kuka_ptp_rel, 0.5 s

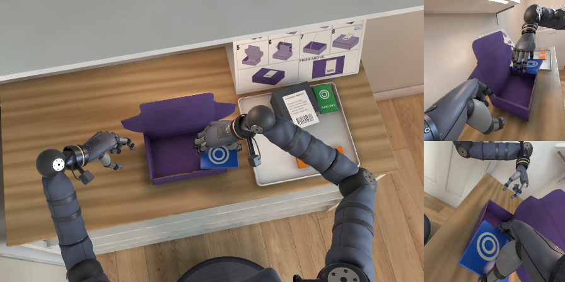R joints 54 34 -51 99 79 -76 -27, 519 -81 905, 0 0 -100, 23 97 0, 96, tips 15 -14 121, 21 107 124, 4 106 125, -12 105 122, -27 97 106. L joints 35 21 -2 90 70 -96 -20, 556 183 932, -19 -40 -90, -68 71 -17, 29, tips 15 -17 125, 15 -77 125, 6 -44 74, -10 -40 66, -21 -39 59. Torso joints 664. Base. Camera 152 39 2115, 31 -9 -95, -25 -97 1

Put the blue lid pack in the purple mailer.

R: PTP_REL {A1 3.56, A2 -11.74, A3 -3.78, A4 -11.95, A5 -0.34, A6 -0.36, A7 -8.41}
R: GRIP(89.8)
L: PTP_REL {A1 0.00, A2 -0.02, A3 -0.03, A4 0.10, A5 -0.04, A6 -0.01, A7 0.09}
L: GRIP(28.4)
